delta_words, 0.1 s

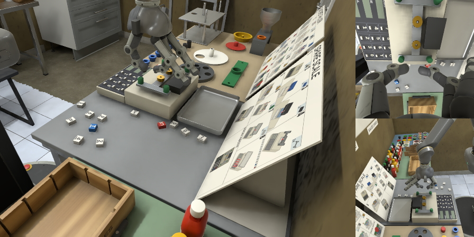R -54 332 628, 5 100 -2, 89 -5 -45, 21, tips 0 -26 164, 30 124 157, 0 18 160, -30 125 157. Camera 470, 4 63 78, 100 -7 0

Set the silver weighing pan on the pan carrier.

R right 7 up 7 near 6 tipaway 0 close 5t500505494i500501499m500500500r500500500
